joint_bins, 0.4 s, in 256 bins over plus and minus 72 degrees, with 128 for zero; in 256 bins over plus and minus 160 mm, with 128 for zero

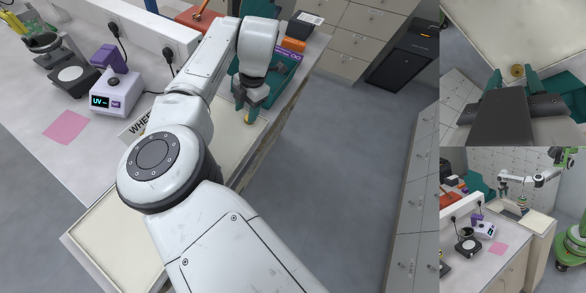R joints -53 75 84 65 -74 -90 -144, 891 176 84, -1 0 -100, 73 68 -1, 51. Torso joints 536. Base. Head 8 60. Camera 508 204 520, 49 7 -87, 14 -99 0

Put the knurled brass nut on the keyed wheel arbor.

134 127 127 120 129 130 129 139 128 128 128 128 128 128
